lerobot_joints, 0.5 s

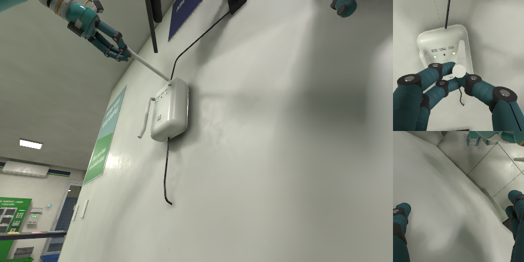R joints 169 -9 112 96 36 115 32, 262 -242 1370, 0 0 -100, 0 100 0, 126, tips 0 -75 146, 12 74 147, -12 74 147. L joints 108 60 -8 71 -94 86 -103, 496 215 1587, 71 -69 -16, -70 -67 -25, 0, tips 0 4 143, 12 -10 146, -12 -2 145. Torso joints 486. Camera 177 1 1156, 88 0 47, 1 -100 0
{"right_j1.pos": 169.2, "right_j2.pos": -8.8, "right_j3.pos": 112.4, "right_j4.pos": 95.8, "right_j5.pos": 35.6, "right_j6.pos": 115.2, "right_j7.pos": 32.5, "right_grip.pos": 100, "right_thumb_x.pos": 0.0, "right_thumb_y.pos": -74.9, "right_thumb_z.pos": 145.6, "right_index_x.pos": 11.5, "right_index_y.pos": 73.6, "right_index_z.pos": 146.7, "right_middle_x.pos": -11.5, "right_middle_y.pos": 73.6, "right_middle_z.pos": 146.7, "left_j1.pos": 107.6, "left_j2.pos": 59.5, "left_j3.pos": -8.0, "left_j4.pos": 71.5, "left_j5.pos": -93.8, "left_j6.pos": 85.8, "left_j7.pos": -103.2, "left_grip.pos": 0, "left_thumb_x.pos": 0.0, "left_thumb_y.pos": 4.0, "left_thumb_z.pos": 142.5, "left_index_x.pos": 11.5, "left_index_y.pos": -10.1, "left_index_z.pos": 146.1, "left_middle_x.pos": -11.5, "left_middle_y.pos": -2.1, "left_middle_z.pos": 144.7, "t1.pos": 486.3}

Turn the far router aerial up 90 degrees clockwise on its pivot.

{"right_j1.pos": 169.2, "right_j2.pos": -8.8, "right_j3.pos": 112.4, "right_j4.pos": 95.8, "right_j5.pos": 35.6, "right_j6.pos": 115.2, "right_j7.pos": 32.5, "right_grip.pos": 100, "right_thumb_x.pos": 0.0, "right_thumb_y.pos": -74.9, "right_thumb_z.pos": 145.6, "right_index_x.pos": 11.5, "right_index_y.pos": 73.6, "right_index_z.pos": 146.8, "right_middle_x.pos": -11.5, "right_middle_y.pos": 73.6, "right_middle_z.pos": 146.8, "left_j1.pos": 107.4, "left_j2.pos": 59.8, "left_j3.pos": -7.7, "left_j4.pos": 72.0, "left_j5.pos": -93.6, "left_j6.pos": 85.9, "left_j7.pos": -103.0, "left_grip.pos": 47, "left_thumb_x.pos": 0.0, "left_thumb_y.pos": 39.0, "left_thumb_z.pos": 145.3, "left_index_x.pos": 11.5, "left_index_y.pos": -37.5, "left_index_z.pos": 146.4, "left_middle_x.pos": -11.5, "left_middle_y.pos": -37.5, "left_middle_z.pos": 146.2, "t1.pos": 486.4}
